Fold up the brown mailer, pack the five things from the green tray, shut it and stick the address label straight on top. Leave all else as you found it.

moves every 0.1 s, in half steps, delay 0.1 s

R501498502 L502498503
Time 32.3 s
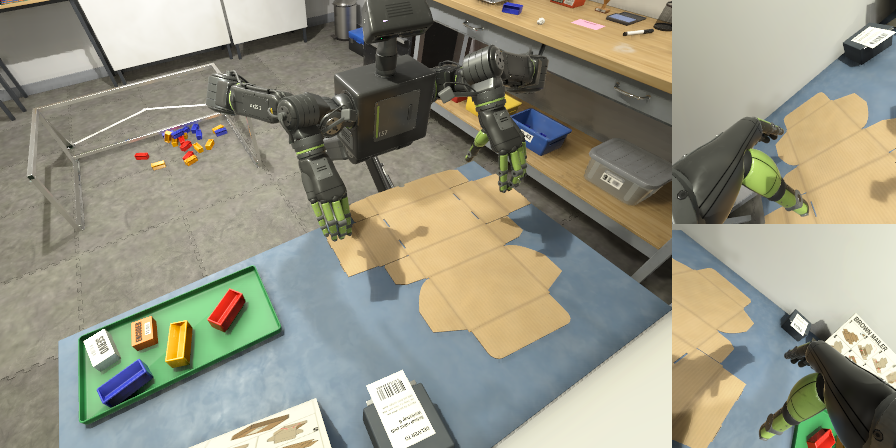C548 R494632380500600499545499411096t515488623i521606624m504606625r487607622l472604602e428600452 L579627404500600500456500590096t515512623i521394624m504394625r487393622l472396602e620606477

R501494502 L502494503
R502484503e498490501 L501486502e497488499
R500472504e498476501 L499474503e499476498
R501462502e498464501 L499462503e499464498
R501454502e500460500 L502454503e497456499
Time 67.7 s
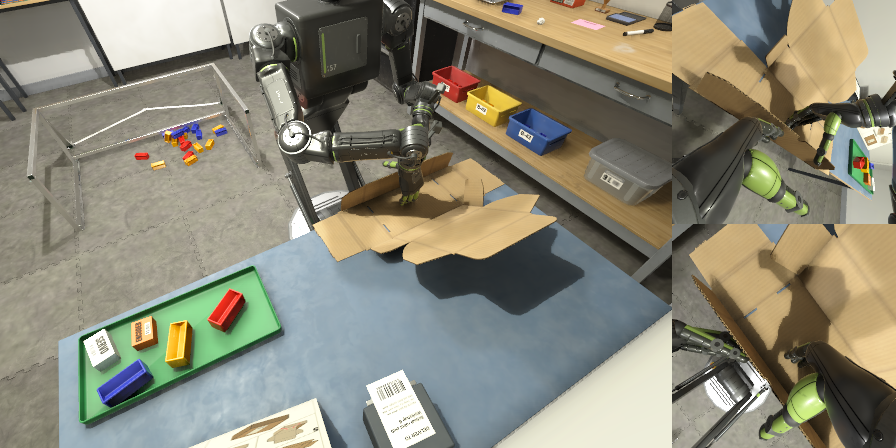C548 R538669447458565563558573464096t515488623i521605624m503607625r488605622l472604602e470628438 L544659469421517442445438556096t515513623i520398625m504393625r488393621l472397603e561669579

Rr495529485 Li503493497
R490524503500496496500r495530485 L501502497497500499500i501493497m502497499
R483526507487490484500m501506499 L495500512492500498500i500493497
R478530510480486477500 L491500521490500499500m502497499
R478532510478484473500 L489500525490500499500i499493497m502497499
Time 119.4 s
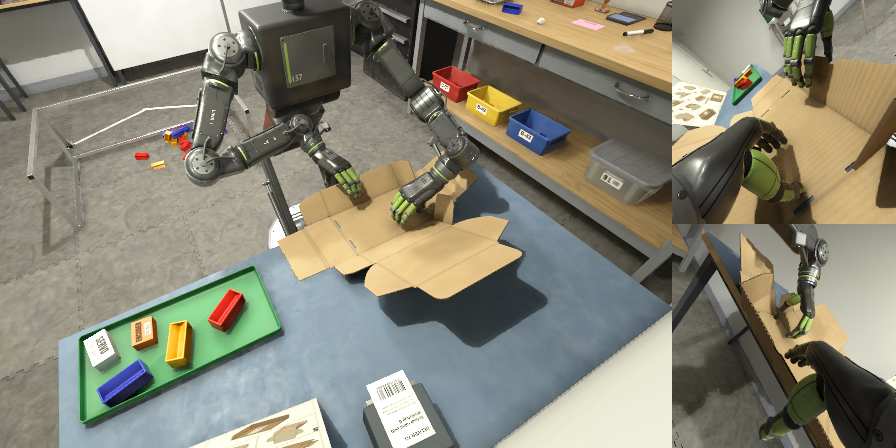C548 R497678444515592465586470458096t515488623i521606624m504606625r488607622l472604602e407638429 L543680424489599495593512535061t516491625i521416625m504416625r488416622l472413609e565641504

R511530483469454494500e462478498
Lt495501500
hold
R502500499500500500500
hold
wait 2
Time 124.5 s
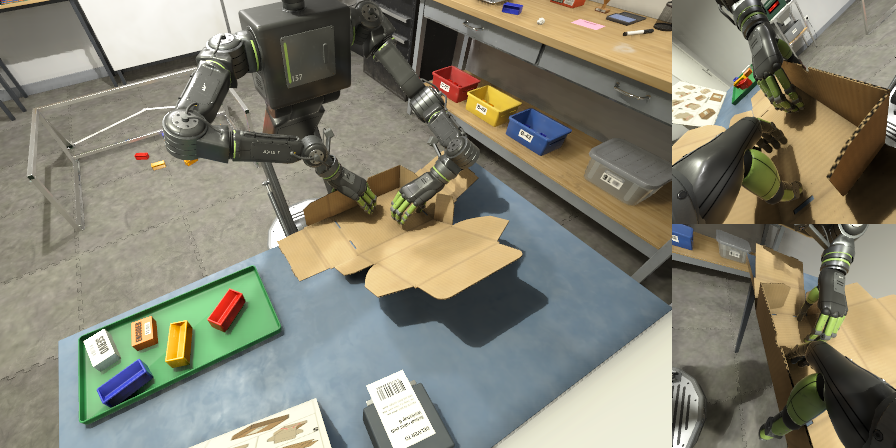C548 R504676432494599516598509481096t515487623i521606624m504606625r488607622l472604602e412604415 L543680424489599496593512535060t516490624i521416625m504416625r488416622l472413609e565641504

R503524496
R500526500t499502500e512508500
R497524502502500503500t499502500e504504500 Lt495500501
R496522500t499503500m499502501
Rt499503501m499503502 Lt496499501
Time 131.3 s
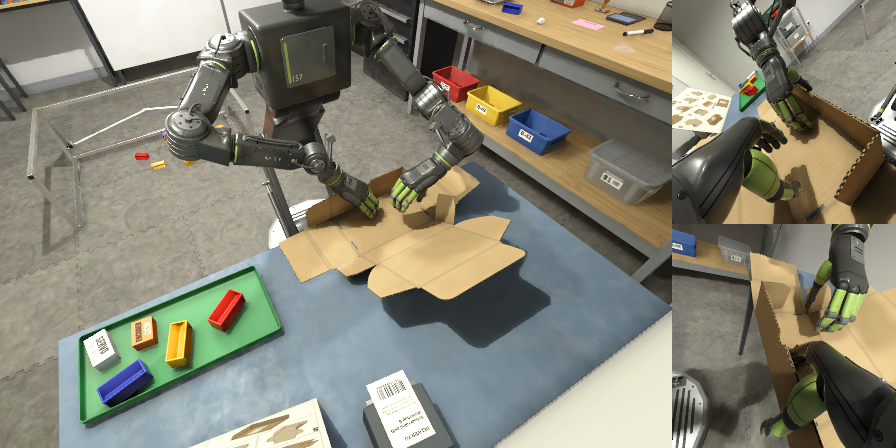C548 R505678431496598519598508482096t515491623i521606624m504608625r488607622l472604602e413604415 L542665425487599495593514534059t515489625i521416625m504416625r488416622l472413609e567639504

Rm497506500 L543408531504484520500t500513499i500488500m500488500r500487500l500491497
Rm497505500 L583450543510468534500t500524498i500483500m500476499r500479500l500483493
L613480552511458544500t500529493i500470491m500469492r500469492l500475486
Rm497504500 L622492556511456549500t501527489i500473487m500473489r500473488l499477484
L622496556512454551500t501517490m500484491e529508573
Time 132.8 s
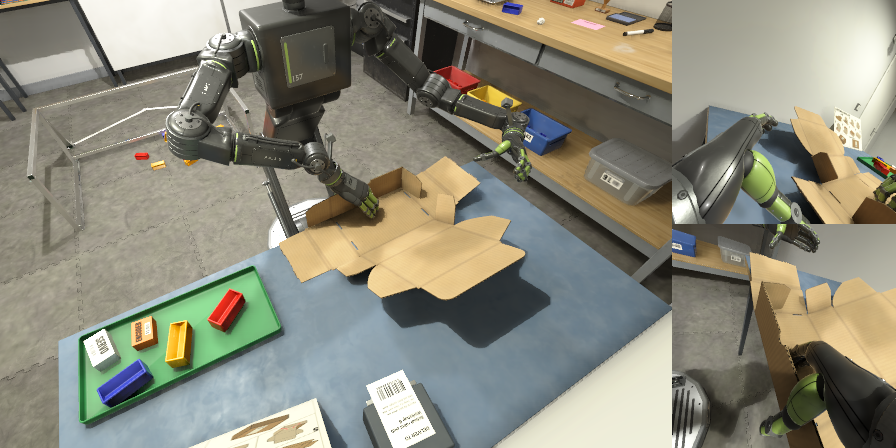C548 R505678431496598519598507481096t516491623i521606624m504608625r488607622l472604602e413605415 L606663447421531447457533584096t515530612i521377613m504376614r488376610l471381590e575647536

L460552465502500499500
Rt500501500m498502501 L441516464
L435504465e468538525
L442494466e477528520
L459474472505498504500e487516518
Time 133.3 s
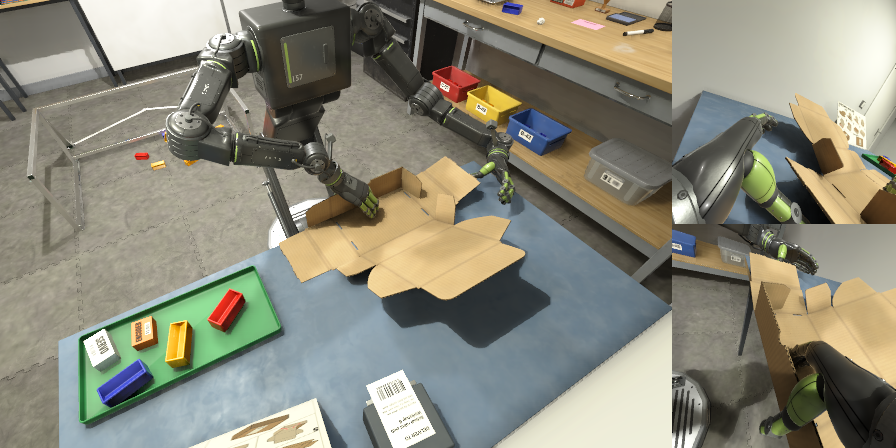C548 R505678431496598519598507481096t516492623i521606624m504607625r488607622l472604602e413605415 L594673439421531447456532584096t515530612i521377613m504376614r488376610l471381590e569652532

L470460475512498509500
Rt499501500m498501500 L472462470523498517500
L470476466531494524500
Rt498501500m499500501 L469492465540492526500
L469506469539494524500
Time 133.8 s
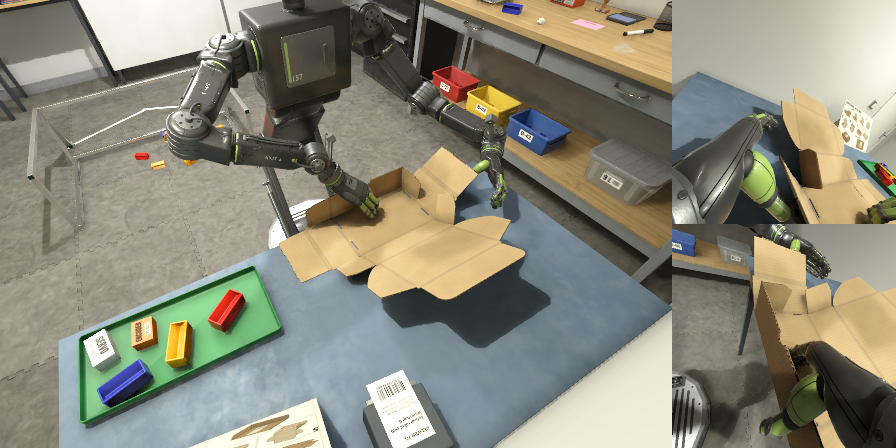C548 R505678431496598519598507481096t516492623i521606624m504608624r488607622l472604602e413605415 L585665431418529450450509586096t514530612i521377613m504376614r488376610l471381590e569653536

Rm498500502 L475506480524498519500
Rm498500502 L479506491512504514500
L481506495509506511500
L485504494508504510500t501500501
L491502496
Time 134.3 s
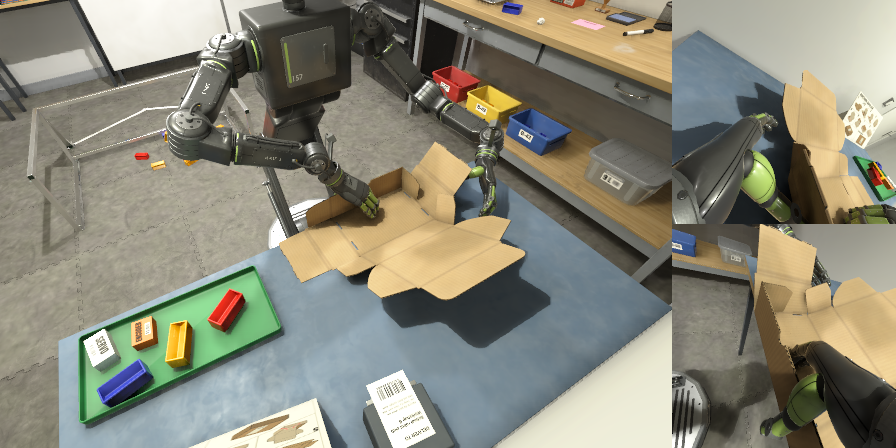C548 R505678431496598519598507482096t516492623i521606624m504607625r488607622l472604602e413604415 L579667427414525456452486587096t514530612i521377613m504376614r488376610l471381590e571651534

L497500499
Lt501499500
Rm498500501 Lt500499500
hold
Lt501499500
L499500498
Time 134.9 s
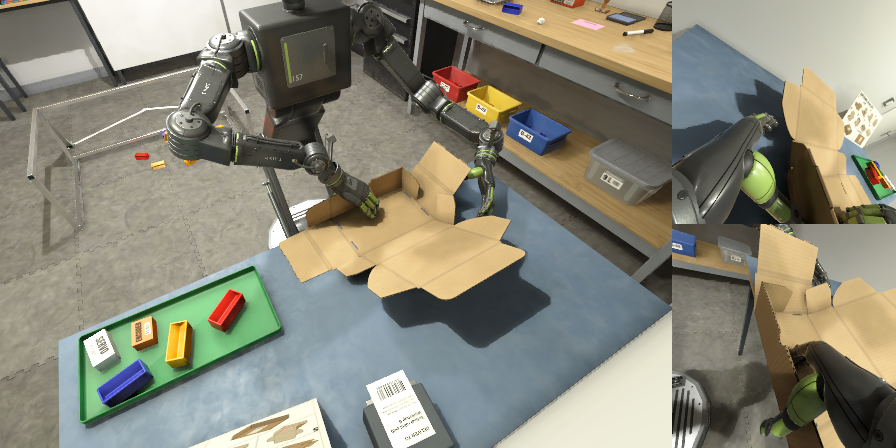C548 R505678431496598519598507482096t515492623i521606624m504607625r488607622l472604602e413604415 L578667427413524457453484587096t515530612i521377613m504376614r488376610l471381590e571651534

Rm498499502 L500500496
Lt501500500
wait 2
Lt501501500
Lt501501499
Lt501501499
Lt501501499
Lt500501499
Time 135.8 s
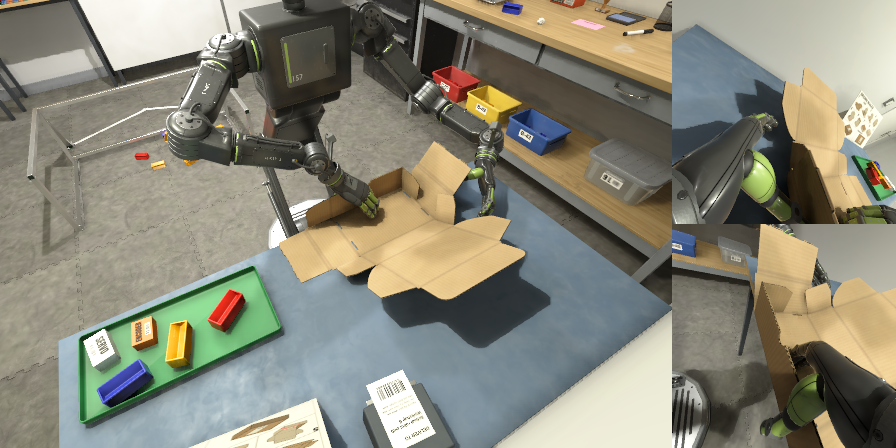C548 R506678431496598519598507482096t515492623i521606624m504607625r488607622l472604602e413604415 L578667426413525457453484587096t515531611i521377613m504376614r488376610l471381590e571651533

hold
Lt500502499
Lt500502499
Lt500502499
hold
Lt501501499
hold
Rm497499501
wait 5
Rm498499502
hold
hold
hold
Lt500500499
Rt500501500
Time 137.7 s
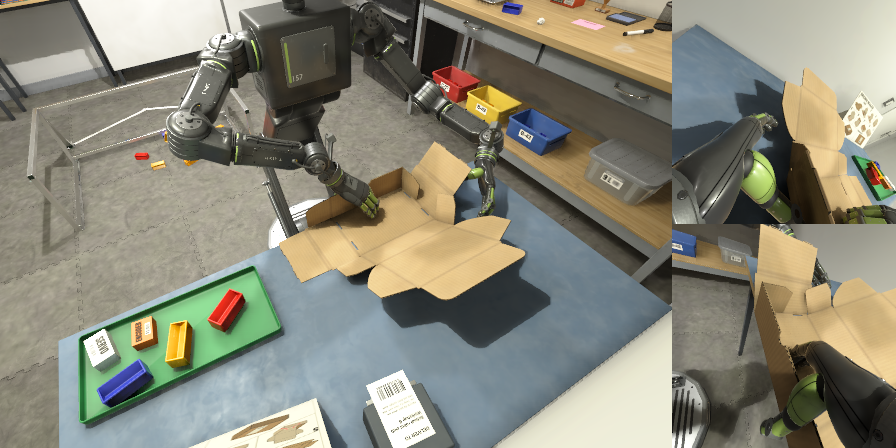C548 R506678431496598519598507482096t515492623i521606624m504606625r488607622l472604602e413604415 L578667426413525457453484587096t515534609i521377613m504376614r488376610l471381590e571651533

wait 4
Lt500501500
Lt500501499
hold
hold
hold
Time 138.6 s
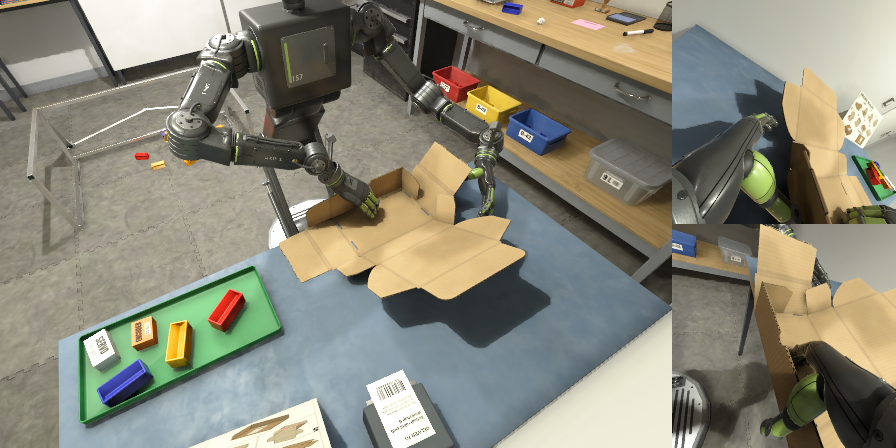C548 R506678431496598519598507482096t516492623i521606624m504606625r488607622l472604602e413604415 L578667426413525457453484587096t513535607i521377613m504376614r488376610l471381590e571651533

Lt501501500
hold
Lt501501499
hold
hold
Rt501500500
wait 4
Rt499500500
hold
Rm498499501
hold
hold
hold
Rt499500501
hold
Lt500500499
Rt499502500
hold
Lt501501500
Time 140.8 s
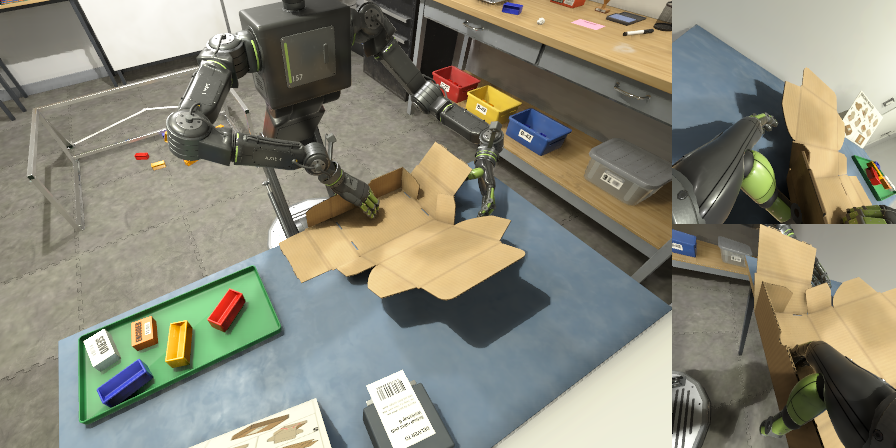C548 R506678431496598519598507482096t515492623i521606624m504607625r488607622l472604602e413605415 L578667426413525457452484587096t513536605i521377613m504376614r488376610l471381590e571651533

L501498497
L509500483501500506500
L514502467502500512500
Rm497499502 L507500459504502516500
L494498460505508518500t500500499
L480492463507510517500t499500500
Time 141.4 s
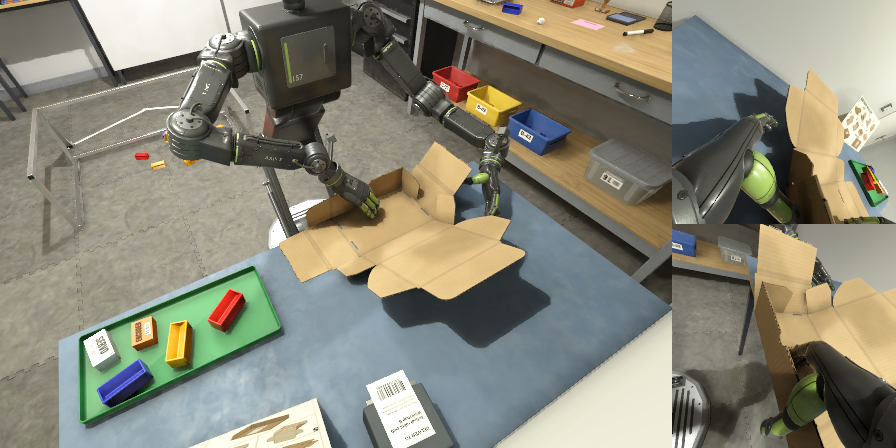C548 R506678431496598519598507482096t515492623i521606624m504606625r488607622l472604602e413604415 L580667421411518458455480587096t514537605i521377613m504376614r488376610l471381590e570649525

Rt500501501 L469490469506510515500t499500500
L465490474505508513500
Rm498499502 L461490478501508511500t499500500
L461488496495508503500
Rt500500499 L465484515485510494500t501499502i500502501m500502501r500502501l500501501
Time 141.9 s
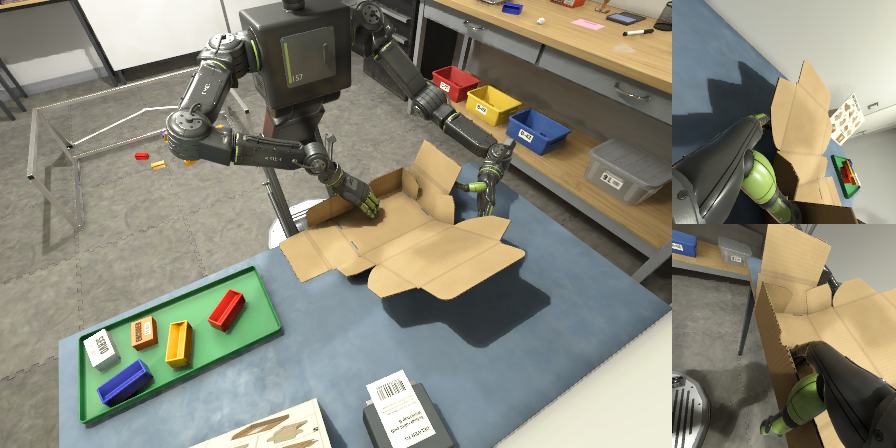C548 R506678431496598519598507482096t515492624i521606624m504606625r488607622l472604602e413604415 L573665413406507467466471590096t512537605i521377613m504376614r488376610l471381590e568645513

L467482527482508492500t503496505
L469482531483506491500t503491508i500504503m500504503r500504503l500502502
L471486534487502493500t503490508i500502501m500503501e499526551
L471488534492500498500t502482509i500511505m500508503r500503503l500502502
Rm497500501 L470496537500498504500t501490505i500507504m500505502r500505504l500504504
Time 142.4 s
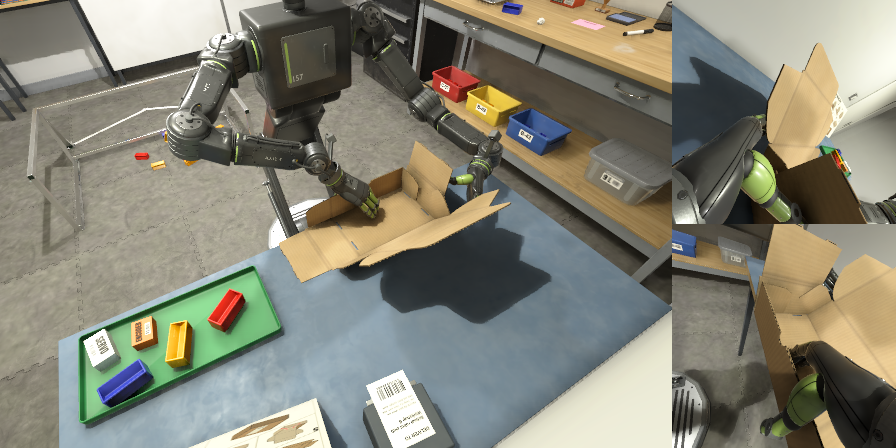C548 R506678431496598519598507482096t516492623i521606624m504606626r488607622l472604602e413604415 L564661420404509472471485594096t514530613i521380615m504380617r488379613l472384593e566651522

L470498537508498510500t500494503i500506504m500505503r500507505l500506505
L472504536518496513500t500495502i500506503m500504503r500507504l500506505
L476508531525494516500t500493503i500507504m500505503r500506503l500505503
L486506519517496514500t501491503i500508504m500505503r500505503l500504503
L495502507t501491503i500508504m500506503r500503501l500503502
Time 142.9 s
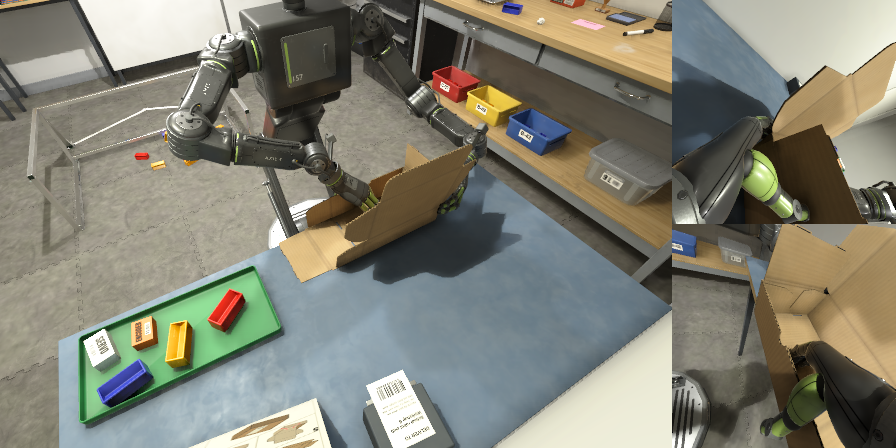C548 R506678431496598519598507482096t516492623i521606624m504606625r488607622l472604602e413605415 L557661429405503469469473591096t515515620i521390620m504388621r488387618l472392599e566656536

Lt500495501i500503501m500502501r499501500l500499499
L497500499502500499500t500499500i500502501m500504502r499503501l500504503
Lt500499501i500504503m500507503r499501501l500507504
Lt500500501i500503503
Rm498500501 Lt500502500i500502501r499502501
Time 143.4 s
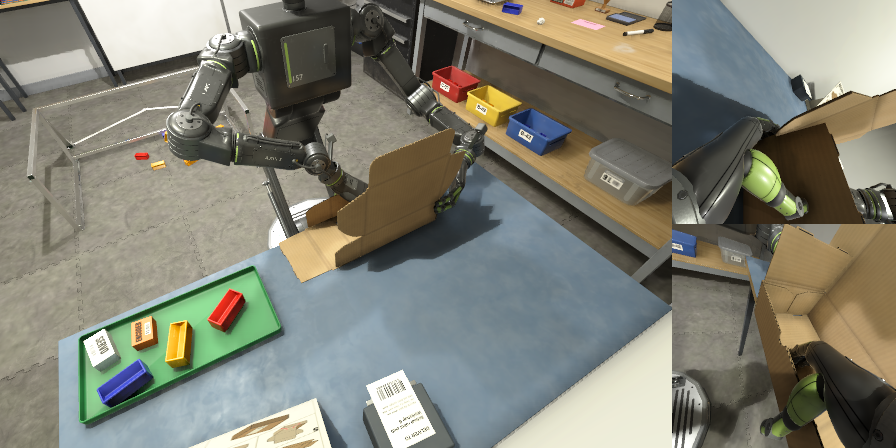C548 R506678431496598519598507482096t516492623i521606624m504606625r488607622l472604602e413605415 L557661430405502468469469590096t515510622i521396624m504392624r488388619l472396602e566656538

Lt500503499i500501500m500504500
Lm500503500r500502501
Lt500502499i500499499
Lt500502500
Lt500502500r500502500
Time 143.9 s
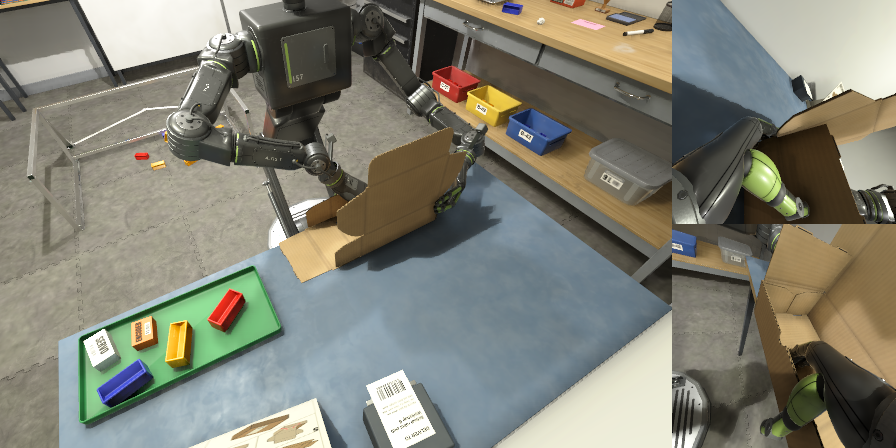C548 R506678431496598519598507482096t516492623i521606624m504606625r488607622l472604602e413605415 L557661430405502468469469590096t515513621i522398625m504395625r488390620l472399604e566656538

Rm497501502
Li499498499r500501500
Lt500501499r500499500
hold
Lm500502501
Lt500502499i500493497m500493497r500498499l500495497
Rm497502501 Lt500507496i499483491m500485492r500492495l499484489
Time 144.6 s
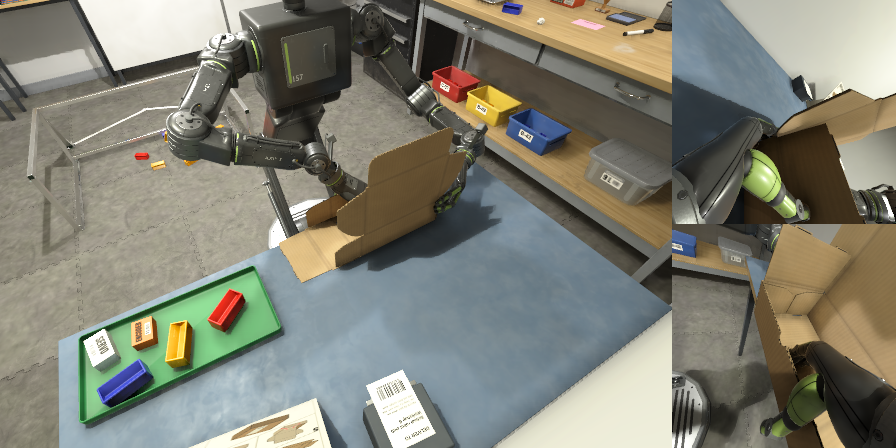C548 R506678431496598519598507482096t516492623i521606624m504606626r488607622l472604602e413604415 L557661430405502468469469590096t515516620i521397625m504394625r488389620l472399604e566656538

Lt498507497i499482489m500486492l499484488
Lt499505497i499483487m500494496l501488490
Lt500503498i500489489l501498498
Li501501500m500502501r500501500l500501501
Li501506505r500502500
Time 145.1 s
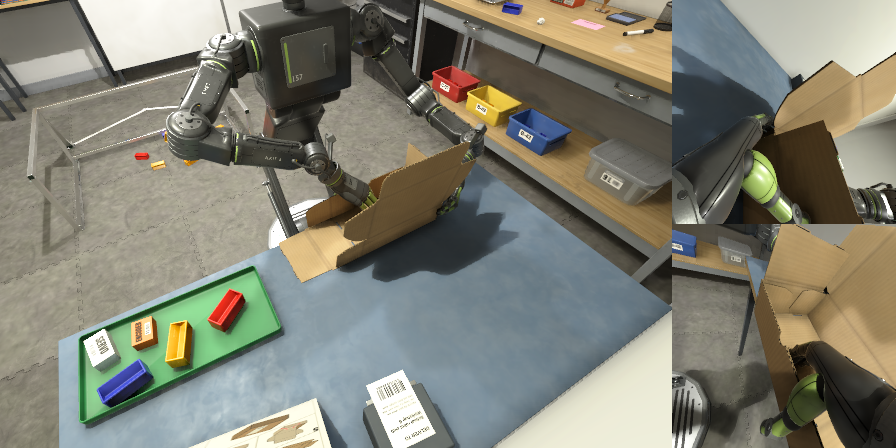C548 R505678431496598519598507482096t516492623i521606624m504607625r488607622l472604602e413605415 L557661430405502469469469590096t514524616i521376611m504381617r488380614l472382592e566656538

Lt501500500i500507506
Lt502500500
Rm498501500 Lt503499500
Lm500501501r500502501
Lt502499501
hold
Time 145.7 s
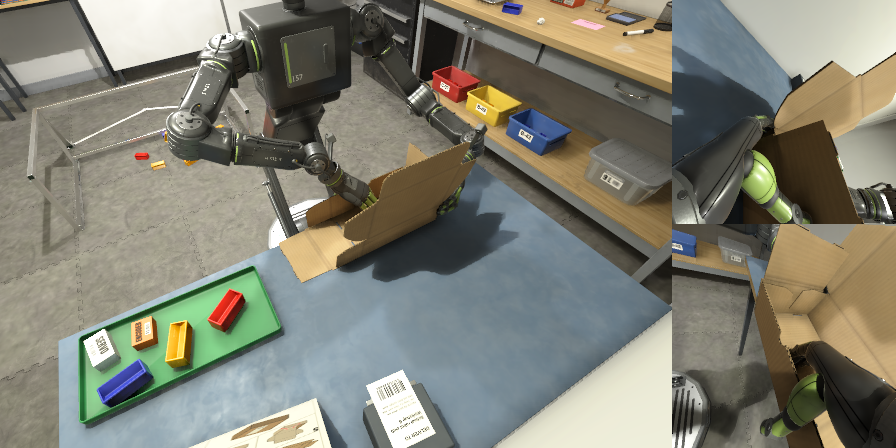C548 R505678431496598519598507482096t516492623i521606624m504607624r488607622l472604602e413605415 L557661430405502469470469590096t517525615i521382617m504381618r488381614l472385594e566656537

Lt501499501m499502501r500502501
Rm498501502 Lt500498501
Rm498500502 Lt499498501r499503501
hold
Lt498498500
Lm500501500r500502501
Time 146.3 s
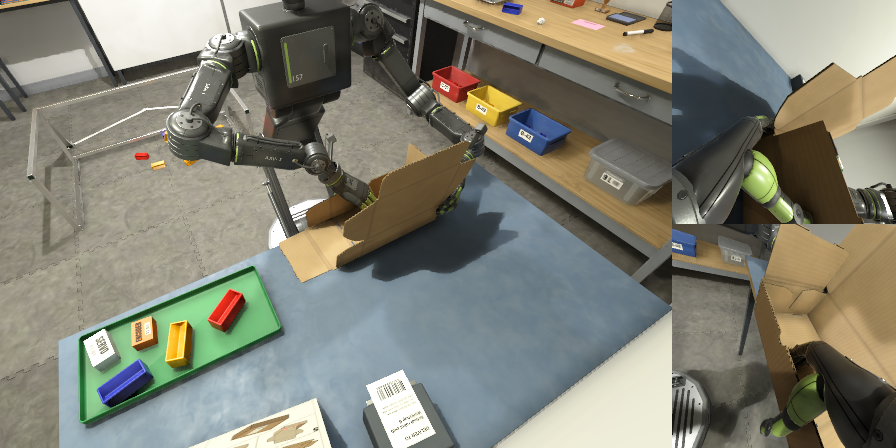C548 R506678431496598519598507482096t516492623i521606624m504607625r488607622l472604602e413604415 L557661430405502469470469590096t516524616i521382617m503382619r487382614l472385594e566656537

L498500501t499498501
Lt501499501
Lt501500501m501501500
Lt499500500
Rm498500502 Lr500502502
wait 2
Lr500503501
hold
Lt499500500
Lm499500500
Lr500502500
hold
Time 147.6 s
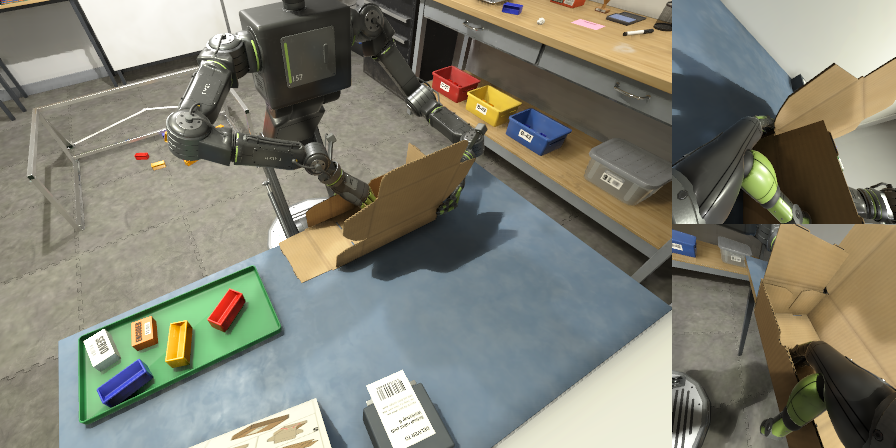C548 R506678431496598519598507482096t516492623i521606624m504606625r488607622l472604602e413605415 L557661430405502469469469590096t515523616i521382617m504382618r488382615l472385594e566656538

hold
hold
Lt499501500
Rm498501501 Lt500501500
Lr500502501
Lm500501500
hold
hold
Lr500502502
Lt501499500
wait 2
Lm501500501
Lr500503500
hold
Rm497501501
hold
Lt501500500m499500499
Lr499502501
Rm497500501 Lt502500501
Lt502502500i500499499m500499499r499501500l500499499
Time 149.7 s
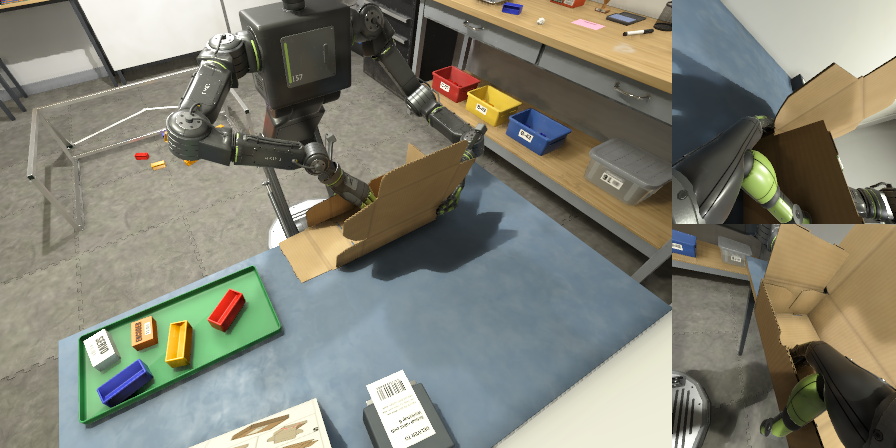C548 R506678431496598519598507482096t516492623i521606624m504607625r488607622l472604602e413605415 L557661430405502469470470590096t516524616i521382617m504382618r487382614l472385594e566656537

L500502504509496500500t501502500
L499504510520490496500t498502499r499500500
L497500511528484496500t499501500m500499500r500501501
L497496506528482501500t499501500r500502501
Rt500500501 L494492497524480505500t499500500
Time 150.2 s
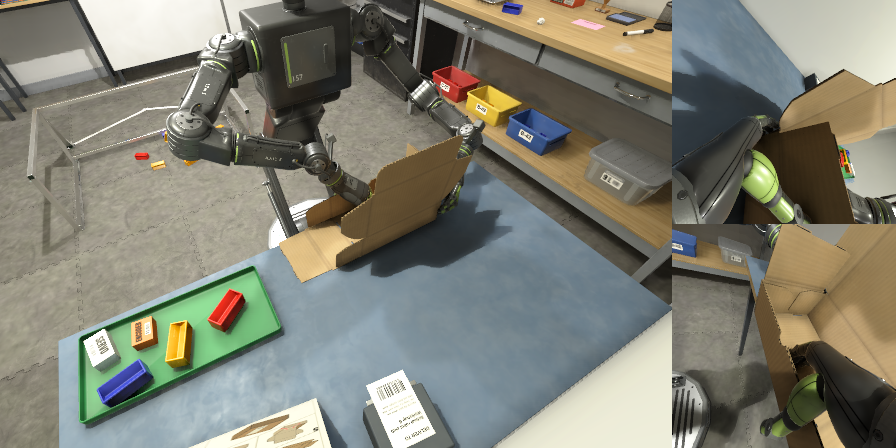C548 R506678431496598519598507482096t516492623i521606624m504606625r488607622l472604602e413605415 L557662431408508462462458582096t515527616i521381616m504380617r487379613l472385594e569654542

L487488489519478505500t500499500
Rm498500502 L480492484513476499500m500502500
Rt500501500 L476500481508474493500t500499500m500502500r499504502
L471508482501474486500
L471514484498476480500t501497501i500502502m500502502r499502501l500502502
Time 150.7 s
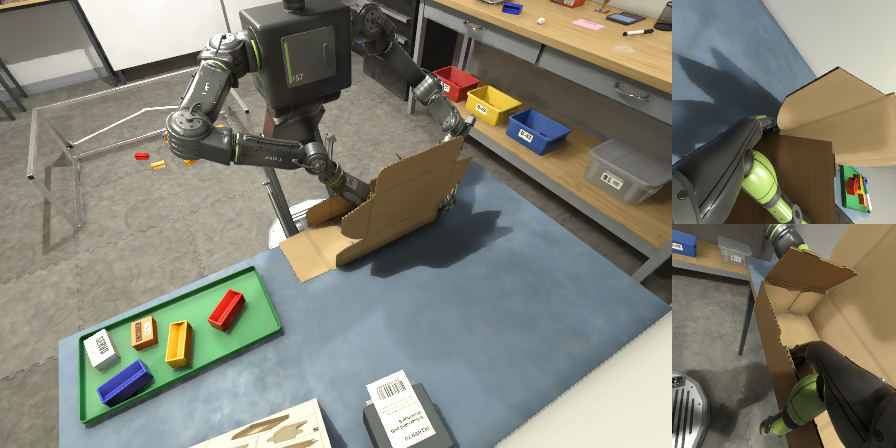C548 R506678431496598519598507482096t516492623i521606624m504606625r488607622l472604602e413605415 L554661427418515444445449567096t513527615i521381616m504381617r488379613l472385594e573651546

L477512488496480480500t502494503i500504503m500504503r500501500l500505504
Rt500501500m498501501 L485510490498486480500i500505503m500504503r500501500
Rt500501500 L493510492500488479500i500506504m500505503r500501500l500505503
Rt499500500 L497512495501488477500t499493504i500505503m500505503r500499500l500505503
Rt500499500 L499514498502488474500t498489506m500505503l500504503
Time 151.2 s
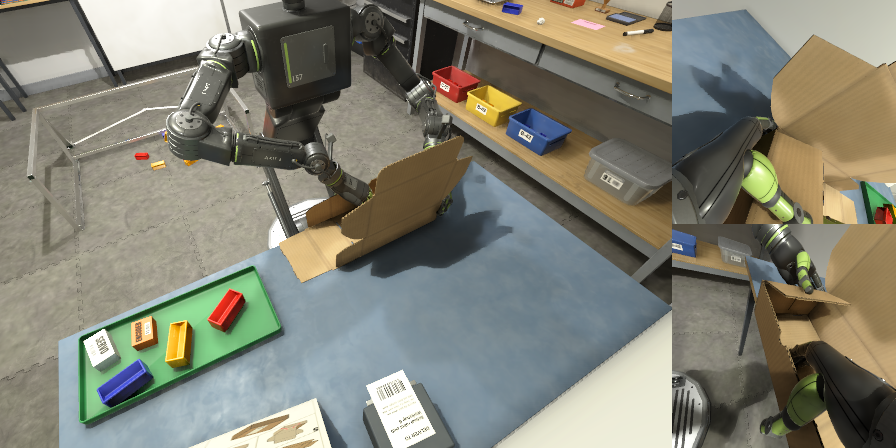C548 R505678431496598519598507482096t516493623i521606624m504607625r488607622l472604602e413605415 L551664425432528433427463558096t517524617i521387620m504386621r488379612l472391599e568655547

L500514500503486473500t498488506i500500499m500505503l500504503e476518497
L501514502505486472500i500499499m500505502e476518495
L504512500507488471500t498490504m500505502l500503502e476516493
Rm498500501 L504512500511488474500i500499500m500499500
L504512503513486474500
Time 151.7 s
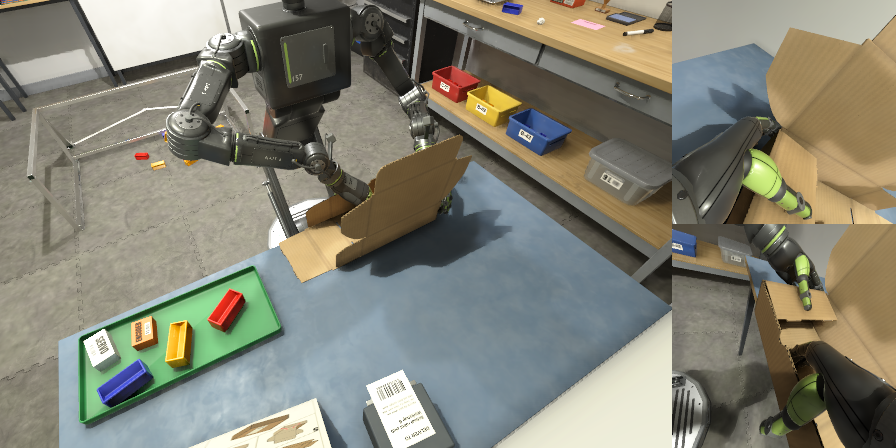C548 R505678431496598519598507482096t516492623i521606624m504607625r488607622l472604602e413605415 L552667425448546428415480548096t518514622i521388620m504393625r488378612l472397603e562660546

Rt499500500 L503512505516484475500l500501501
Rt499501500m498499501 L504512507517484477500l500501501
L503508505512488484500t497496501l500502501
Rm499499502 Lt497495501i500504501m500503500r500502501l500499499
Lt497488503i500508503m500505501l500498499
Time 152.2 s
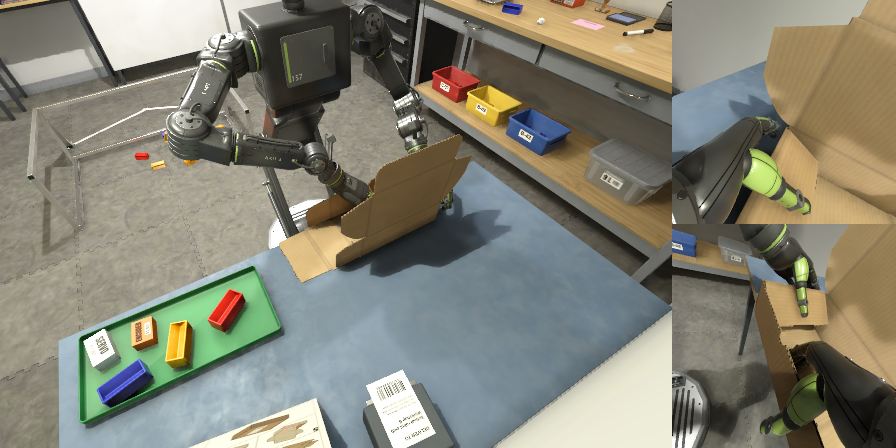C548 R505678431496598519598507482096t516492623i521606624m504607625r488607622l472604602e413604415 L553670427466562429407490536096t518511623i521387620m504391624r488378612l472399604e556663542

Rm499498502 L502502499502500499500t498480503i500511503m500507501r500503501
Rm498498502 Lt498481503i500508503r500502501
Lt498486502i500505502m500503501l500501501
Lt497510498i500501502m500502500r500505503l500503502
Lt496514497i500501501r500518508
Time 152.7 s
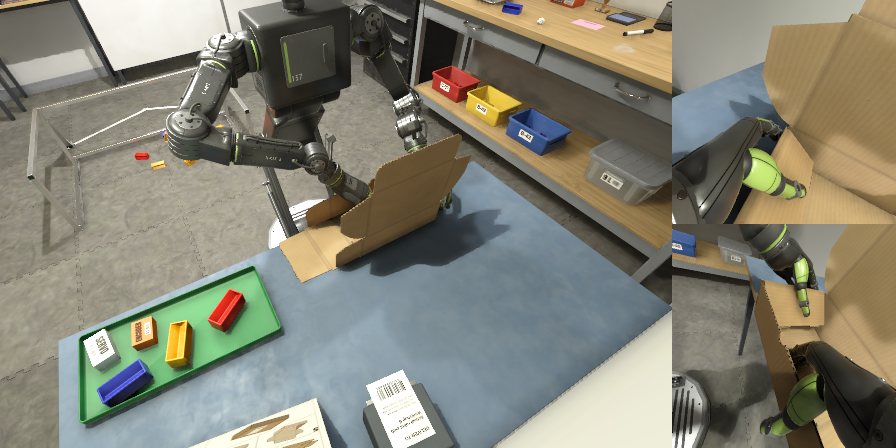C548 R505678431496598519598507482096t516492623i521606624m504607625r488607622l472604602e413604415 L553670427467563430407490536082t518495627i521399625m504398626r488381614l472397603e556663541

Lt496515496
Lt496509497
Lt496505498
Lt496502499
Lt496499500
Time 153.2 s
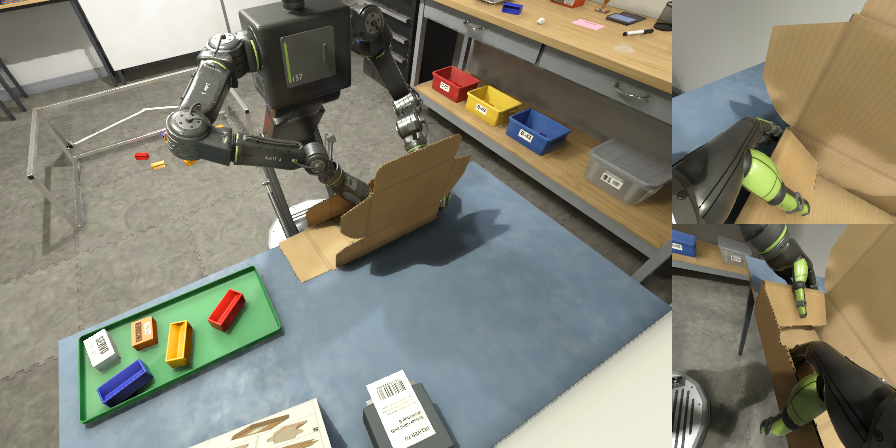C548 R505678431496598519598507482096t516492623i521606624m504607625r488607622l472604602e413604415 L554670427467563430407490535096t516512623i521399625m504400625r488399622l472400605e556663541

Rm498498501 Lt496498500
Lt496497501
Lt496496501
Lt497495501
Lt498495501
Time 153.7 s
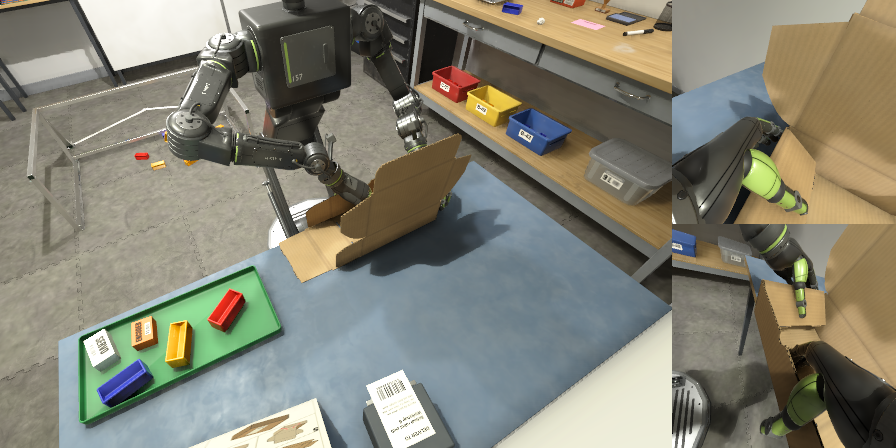C548 R505678431496598519598507482096t516492623i521606624m504607625r488607622l472604602e413604415 L554670427467563430407490535096t514510623i521399625m504400625r488399622l472400605e556663541

Lt498495501
Li500501500
Lt499495501
hold
Rm497497502 Lt499495501
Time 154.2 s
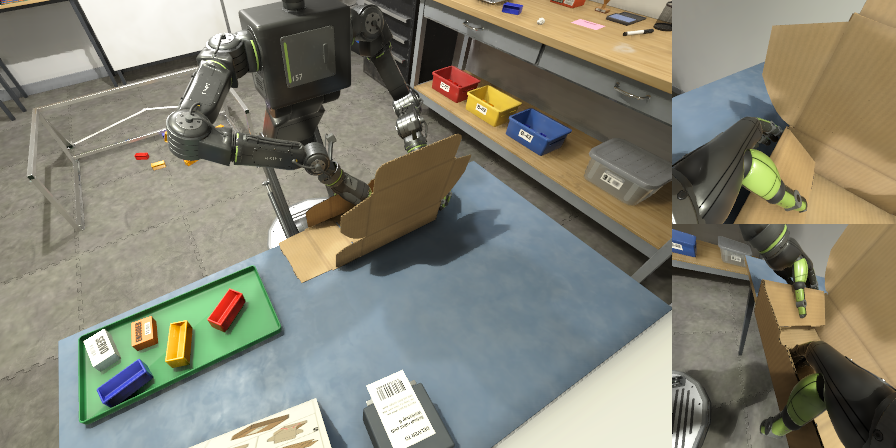C548 R505678431496598519598507482096t516492623i521606624m504607625r488607622l472604602e413604415 L553670427467563430407490535094t514508624i521399625m504400625r488399622l472400605e556663541

hold
Rt499501500 Lt499496501
Li500502501
hold
Lt499497501
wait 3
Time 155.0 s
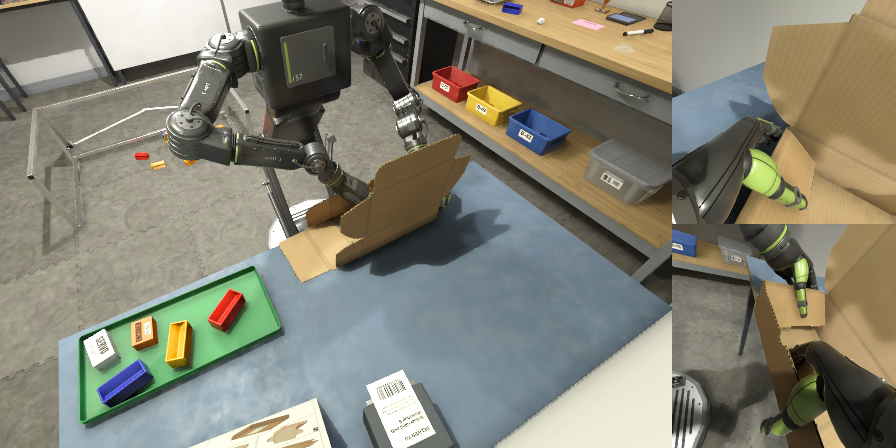C548 R505678431496598519598507482096t515493623i521606624m504607625r488607622l472604602e413604415 L554670427467563430407490535092t515506625i521400626m504400625r488399622l472400605e556663541

hold
Rm498497503
Lt499498500
Li500501500
Rm498497502
Lt499498500
Rm498497501
Rt500500501 Li500502500
Lt499499500
Rt500501500
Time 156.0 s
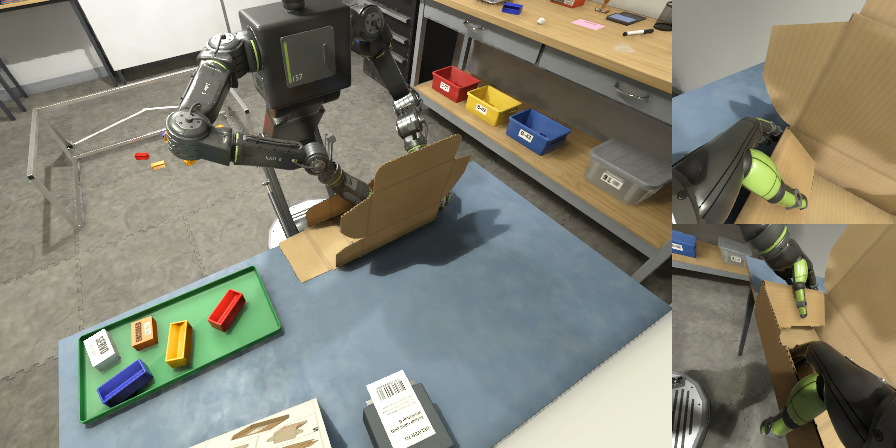C548 R505678431497598519598507482096t515492623i521606624m504607625r488607622l472604602e413604415 L554670427467563430407490535091t515506624i521400625m504400625r488399622l472400605e556663541

Rt500500499
hold
Lt498499500
hold
Li500501500
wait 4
Li499500501
Rm498497501 Lt498498501
hold
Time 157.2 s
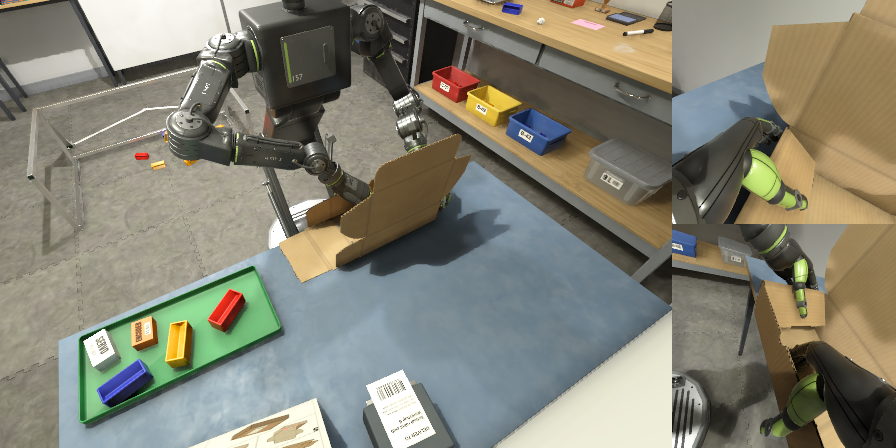C548 R506678431496598519598507482096t516492623i521606624m504606625r488607622l472604602e413604415 L554670427467563430407490535093t515507624i521399625m504400625r488399622l472400605e556663541

Li500501500
Lt497498500i501501500
hold
Rt501500500 Lt497499500
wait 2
Rm498497502
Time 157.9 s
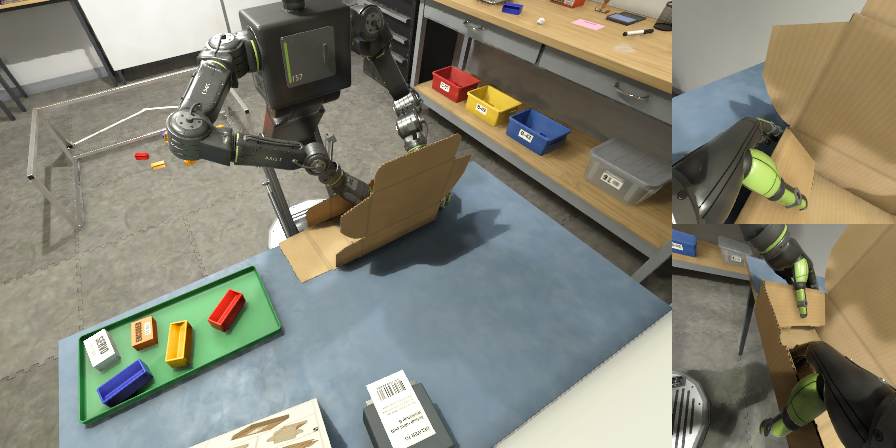C548 R506678431496598519598507482096t517492623i521606624m504606625r488607622l472604602e413604415 L554670427467563430407490535092t515507625i521400625m504400625r488399622l472400605e556663541

Rt499500500 Lt498499500
Li500501500
hold
Rm499497503
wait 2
Rt499501500m498497502
hold
Lt498499499
L504500500501494497500t498503499i500497500m500497500r500497500l500497498
L510500501506484494500t498504499
L514498504511480491500t498503499
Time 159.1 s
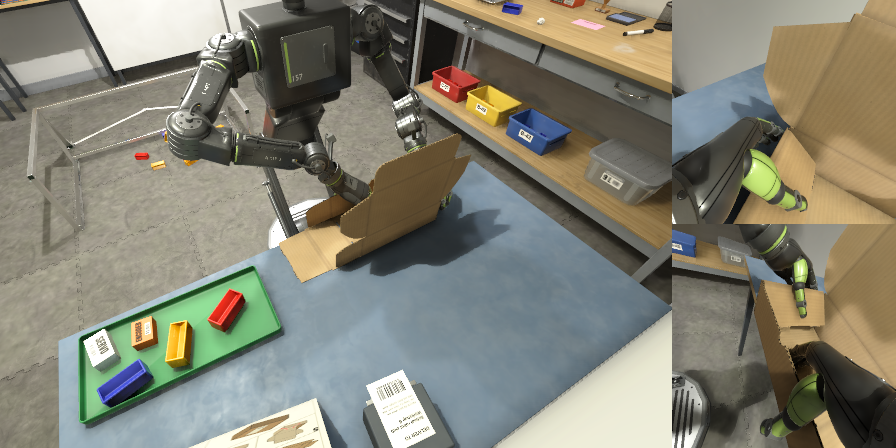C548 R506678431496598519598507482096t516492622i521606624m504606626r488607622l472604602e413604415 L554670427470564429406491532096t515509624i521397625m504398625r488397622l473400605e555663541

L514494504516486491500
Rm498497501 L510494506518488492500t500491501i500504500m500505500r500505500l499502501
Rt499500500 L500498509524486489500
L492502507527484487500t500489502i500505500m500505500r500510500l499504502
L490506503525482488500t499491501i500505500m500505500r500505500l500502501
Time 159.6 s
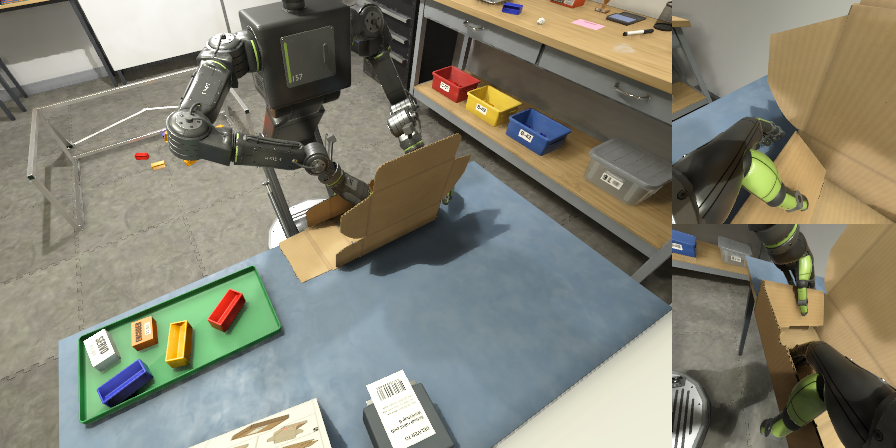C548 R506678431496598519598507482096t516492622i521606624m504606625r488607622l472604602e413604415 L556670429485577438402495517090t516506624i521401625m504401625r488401622l473404607e552664533

L490510503522482490500t499495501i500502500m499500500r500505500e485496453
Rm497497502 L492512502521482493500t498490501i500503501m500501500e487494457
L494512501521482493500t498484501i500506501m500502500
L492510502521482493500t499477500i499510501m500506500
L492510502518482492500t499484500i500506500m500504500
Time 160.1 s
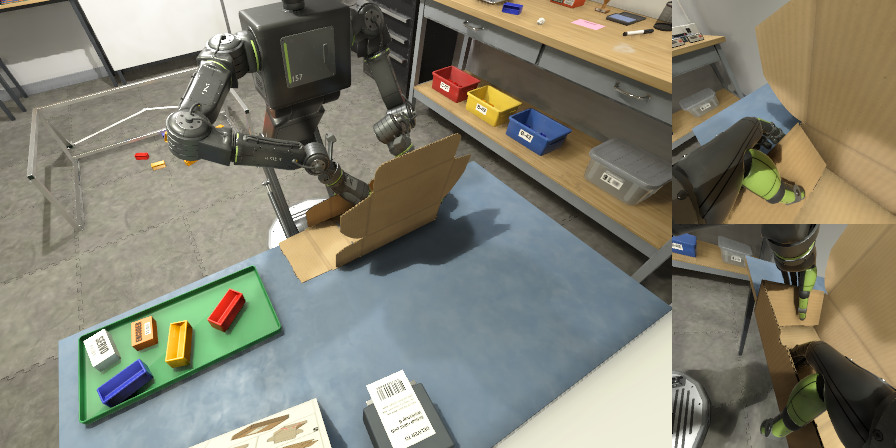C548 R505678431496598519598507482096t515492622i521606624m504607625r488607622l472604602e413605415 L554673430500589455400500499072t516494625i521409626m504405625r488407622l473406607e548663520

L494508501517484493500t500486500i500505501
L497508502515482494500t499495500i500500501
L496508505513476495500t500494499i500502500m500501500
L496506505510472497500t499500500i500499500m500499500e452502472
L495504507508470498500t499496500i500501500m500501500e416510476
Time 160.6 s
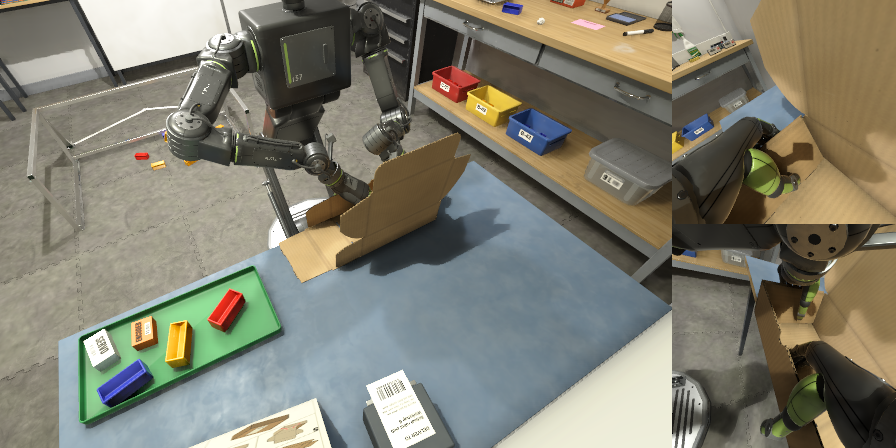C548 R505678431496598519598507482096t515492622i521606624m504607625r488607622l472604602e413605415 L553675432513594469402507481053t517480625i521415627m504408625r488408622l473406607e542661511

L496506509508474498500t499496500i500501500e417510482
Lt500483495i500514497m500514499r500508500l500507502e456504490
Rt500500501 L501502502502496499500t500483495i500515497m500514499r500514500l500513502
Lt500482494i500515497m500515499r500516500l500515501
Lt500486496i500511498m500511499r500514500l500513500
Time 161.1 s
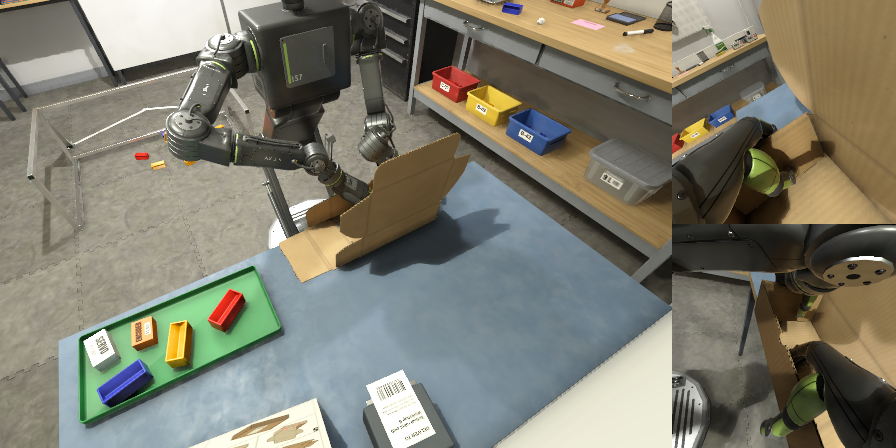C548 R505678431496598519598507482096t515491623i521606624m504607625r488607622l472604602e413605415 L552676433517595476406509467029t517468622i521428624m504421624r488418622l473417610e528662506

Rt500501500m497496502 Lt498513503i500497501m500503501r500505500l500505500
Lt497516503
Lt497517502i500496501m500498501
L503500501t498510500i500499500
Rt501501500
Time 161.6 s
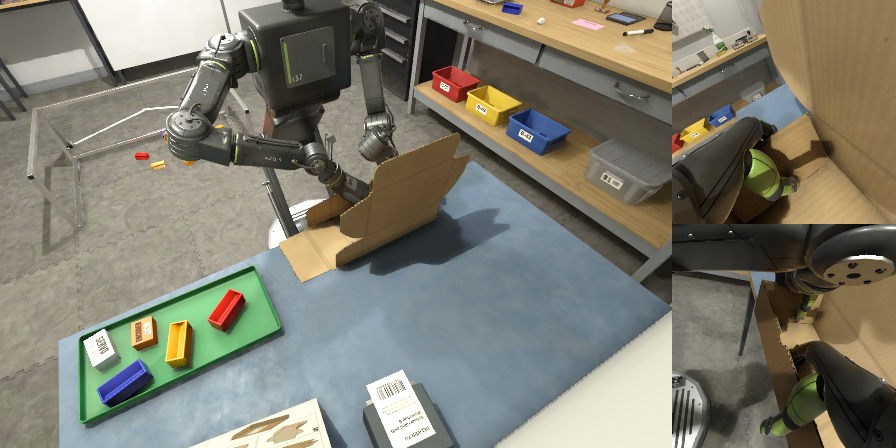C548 R505678431496598519598507482096t515492623i521606624m504607625r488607622l472604602e413605415 L552676433517595475406509467043t515484625i521426625m504427625r488426622l473425610e528662506

Lt499501500
Lt500498500
Lt500496500
Lt500495500
Rt499500500 Lt500494500
Rm498496501 Lt500493500
